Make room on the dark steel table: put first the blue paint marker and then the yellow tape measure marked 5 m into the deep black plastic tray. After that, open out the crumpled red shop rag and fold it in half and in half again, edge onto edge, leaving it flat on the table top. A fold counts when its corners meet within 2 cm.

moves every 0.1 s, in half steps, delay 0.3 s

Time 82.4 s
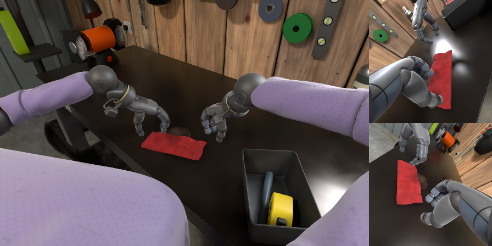C537 R517597376500600500454500589028t517518606i526562606m507562606e568539294 L471600386501600500403501476050t516492606i526427607m507427607e375570365

L525494511502536499500
L525494511500534500500
L525492511500534500500
L524494509502534499500
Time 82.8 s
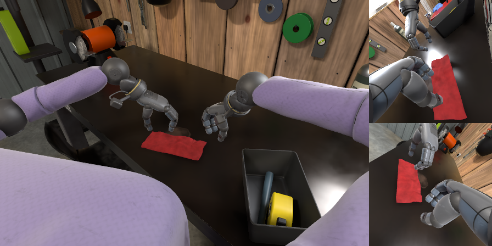C537 R518597376501600500452501588028t517518606i526562606m507562606e568540294 L477599388501600500400501503050t516492606i526427607m507427607e385569365

L522494507502532499500
L518494504502526499500
L509496501502514499500
L500496500
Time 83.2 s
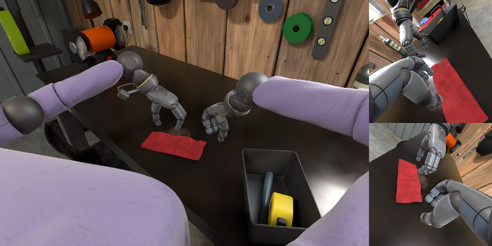C537 R518597376501600500452501588028t517518606i526562606m507562606e568540294 L483598391501600499405501531050t516492606i526427607m507427607e401566362

hold
L497496497500500500500
L497498497
hold
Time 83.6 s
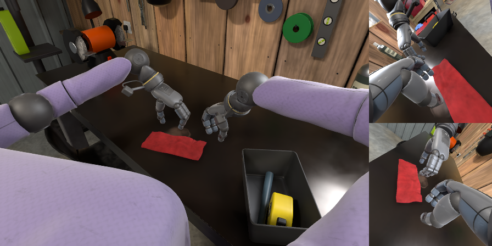C537 R518597376501600500452501588028t517518606i526562606m507562606e568540294 L485598392501600500407501537050t516492606i526427607m507427607e405564361

hold
hold
L495496498
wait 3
L498518482i500502500m500501500
L502538470t501494500i500505500m500503500
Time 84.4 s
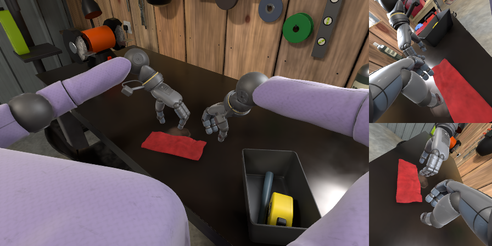C537 R518597376501600500452501588028t517518606i526562606m507562606e568540294 L484598392501600500407501537050t516492606i526427607m507427607e405564361

L503550472t500499500i500502500m500501500
L502550480500502500500t501493499i500506499m500503499e497526497
L501546489t500502500i500498500m500498500e498518494
L498536494i500498500m500498500
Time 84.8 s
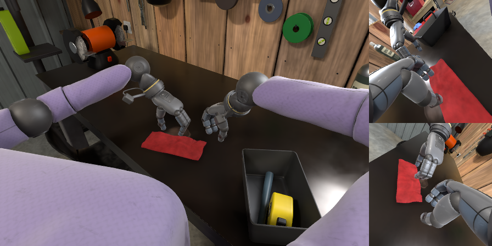C537 R518597376501600500452501588028t517518606i526562606m507562606e568540294 L485605388501600500407501537045t517490606i526430607m507430607e403570361

R497496497 L497520497
hold
hold
Lt500501499
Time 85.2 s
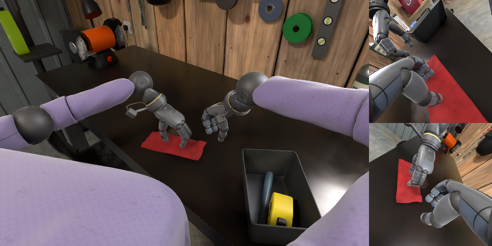C537 R518597376501600500452501588028t517518606i526562606m507562606e568540294 L486613386501600500407501538047t517491606i526428606m507428606e402573360

hold
L497502499
L497502497t500502500
L497504497
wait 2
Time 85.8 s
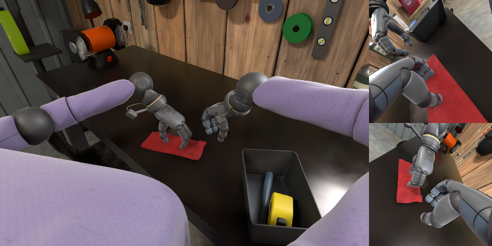C537 R518597375501600500452501588028t517518606i526562606m507562606e568540294 L486613386501600500407501538048t517491605i526428606m507428606e403573360

hold
Lt500495500i500505500m500505500
L496506499t500494500
Li500505500m500505500
Li500505500m500505500
Lt500495500i500505500m500505500
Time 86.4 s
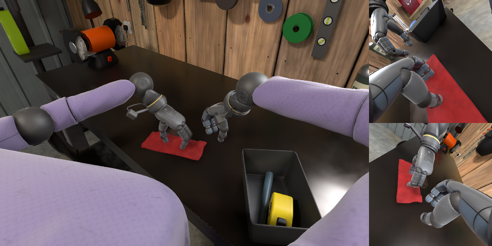C537 R518597375501600500452501588028t517518606i526562606m507562606e568540294 L486613386501600500407501538044t517491605i526431606m507431606e403573360

Lt500500501i500505500m500505500
L497504497i500505500m500505500
Lt500501500i500505500m500505500
Li500505500m500505500
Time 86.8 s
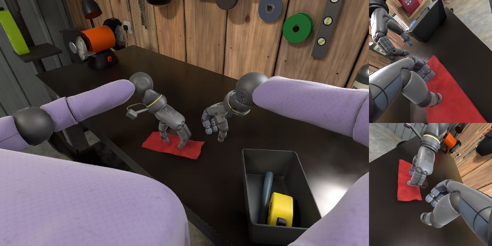C537 R518597375501600500452501588028t517518606i526562606m507562606e568540294 L486613386501600500407501538037t517488605i526436606m507436606e403573360

Li500505500m500505500
L495506498i500505500m500505500
Li500505500m500505500
Li500505500m500504500
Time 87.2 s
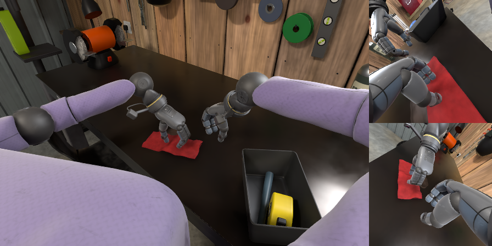C537 R518597375501600500452501588028t517518606i526562606m507562606e568540294 L486613386501600500407501538032t516489605i526442606m507442606e403573360

L496506499i500504500m500504500
Li500504500m500504500
Li500504500m500504500
Li500504500m500504500
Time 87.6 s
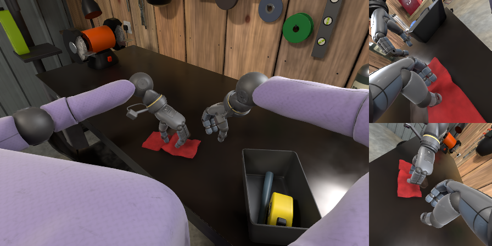C537 R518597375501600500452501588028t517518606i526562606m507562606e568540294 L486613386501600500407501538027t516489605i526447606m507447606e403573360

Li500504500m500504500
Li500504500m500504500
Li500504500m500504500
Li500504501m500504501
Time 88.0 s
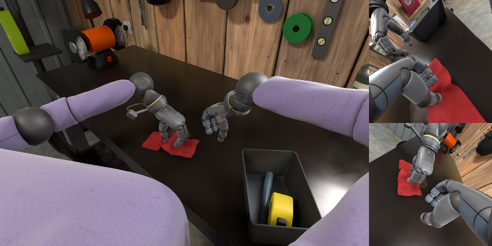C537 R518597375501600500452501588028t517518606i526562606m507562606e568540294 L486613386501600500407501538021t516489605i526453606m507453606e403573360

Li500504501m500504501
Lt500494500i500499500m500499500
Lt501487499i500502498m500500499
Lt501482498i500505497m500502499
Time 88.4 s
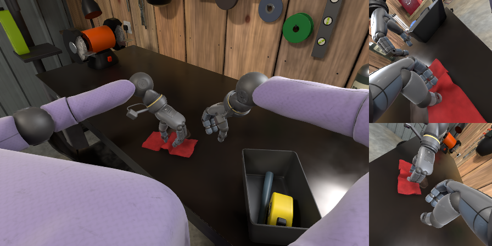C537 R518597375501600500452501588028t517518606i526562606m507562606e568540294 L486613386501600500407501538016t517489605i526458606m507458606e403573360

Lt501482497i500508496m500504498
L497506497t501486498i500508497m500504499
Lt501488498i500508497m500504499
Lm500504499
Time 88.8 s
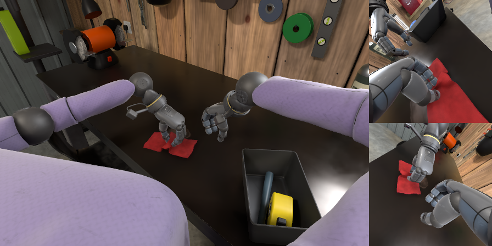C537 R517597375501600500452501588028t517518606i526562606m507562606e568540294 L486614386501600500407501538006t517480605i526459605m507459605e403573360

Lt501488498i500508497m500504499
Lt501487497
L493498498498500494500i500508496
L491482499493500486500t501486497
L492464501490500478500m500504498
L496448499489500474500
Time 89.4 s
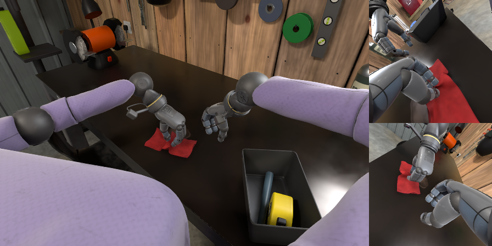C537 R518597375501600500452501588028t517518606i526562606m507562606e568540294 L486613386502600500407502538002t517478605i526461606m507461606e402574360

L497442499490500472500t501488497
L501446502490500470500
L506450506488500470500
L513454508488500470500
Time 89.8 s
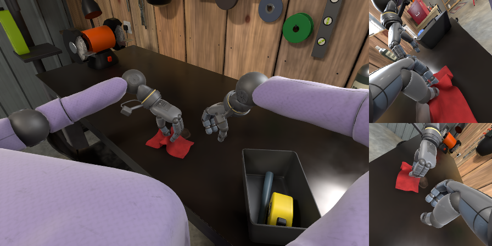C537 R518597376501600500452501588028t517518606i526562606m507562606e568540294 L486605386518598493409520537000t517476605i526460606m507460606e397576361

L520460508489500474500
L518470509491500480500
L512480504495500485500
L504490501
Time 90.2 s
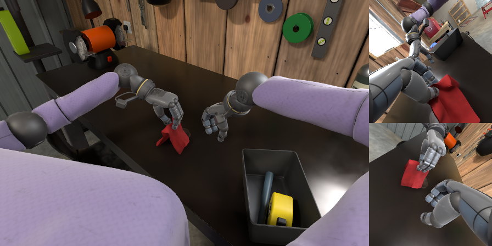C537 R518597376501600500452501588028t517518606i526562606m507562606e568540294 L489595388539591485416542534000t517476605i526460606m507460606e398577361

hold
hold
hold
hold
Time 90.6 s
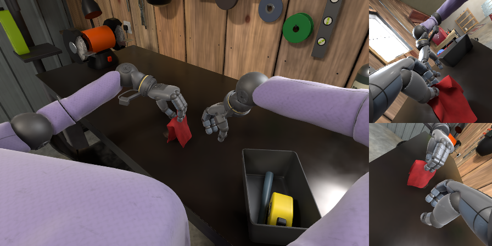C537 R518597376501600500452501588028t517518606i526562606m507562606e568540294 L492592390547586482420550532000t517476605i526460606m507460606e400577360

hold
hold
hold
hold
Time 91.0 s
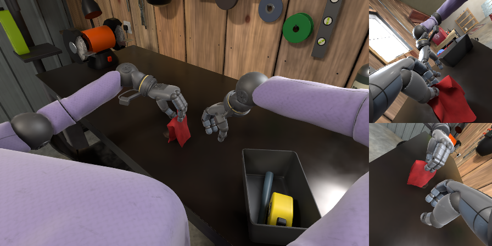C537 R518597376501600500452501588028t517518606i526562606m507562606e568540294 L492592390547586482420550532000t517476605i526460606m507460606e400577360

hold
hold
L497496497
hold
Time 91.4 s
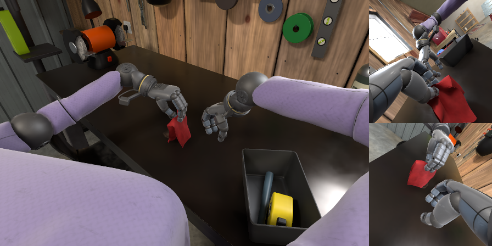C537 R518597376501600500452501588028t517518606i526562606m507562606e568540294 L492592390547586482420550532000t517476605i526460606m507460606e400577360

L491500499
L479510505499500496500
L463516510497500491500
L452516514496500489500
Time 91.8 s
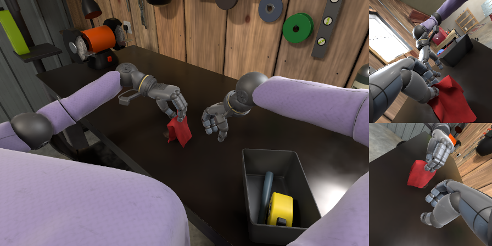C537 R518597375501600500452501588028t517518606i526562606m507562606e568540294 L492592390547586482420550532000t517476605i526460606m507460606e400577360

L447514518494500489500e469516502
L447510518496500489500
L447510518496500489500
L447512518496500489500
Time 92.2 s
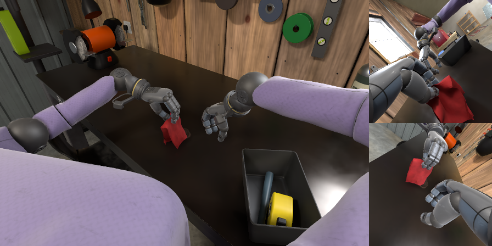C537 R518597376501600500452501588028t517518606i526562606m507562606e568540294 L484595392552583480423556531000t517476605i526460607m507460607e393582360

L447514518497500492500
L449518517500502500500
L451522517503500508500
L453524516504500511500
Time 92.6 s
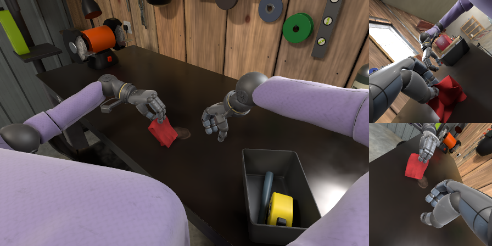C537 R518597376501600500452501588028t517518606i526562606m507562606e568540294 L473598397559578477428563529000t517476605i526460607m507460607e387586360

L454526514505500513500
L458528514506500513500
L460528514506500511500
L465524510503500509500
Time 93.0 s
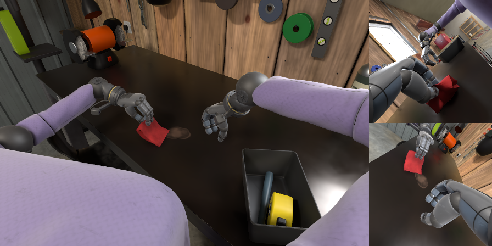C537 R517597376501600500452501588028t517518606i526562606m507562606e568540294 L464603401555581478425559530000t517476605i526460607m507460607e383586360

L473518507503500508500
L486508503
L495500498501500502500
L499496496
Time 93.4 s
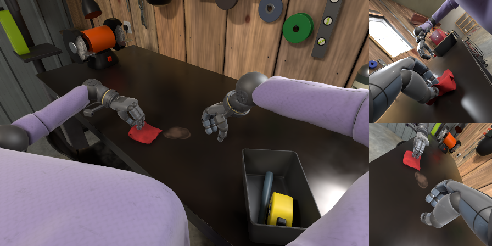C537 R517597376501600500452501588028t517518606i526562606m507562606e568540294 L455610404548586481421552532000t517476605i526460607m507460607e380586360

hold
hold
hold
L501498496
